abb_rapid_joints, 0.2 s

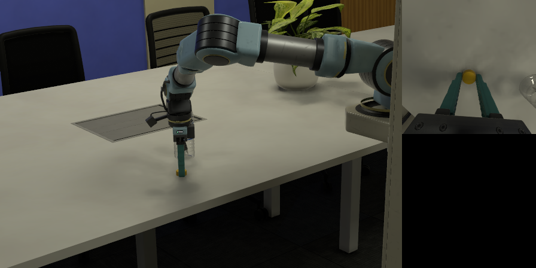R joints 29 75 -58 93 -105 -59 -79, 399 -650 13, 0 0 -100, -58 -82 -1, 31. Torso joints 673. Camera 1431 831 689, -57 -76 -30, -79 61 -3
MoveAbsJ [29.2,75.5,-58.4,93.1,-104.9,-59.0,-78.8], vmax, fine, tool0;
g_MoveTo 30.6;
Set_torso [672.8];

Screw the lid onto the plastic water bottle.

MoveAbsJ [28.9,75.0,-58.9,93.4,-105.4,-59.2,-78.8], vmax, fine, tool0;
g_MoveTo 0.0;
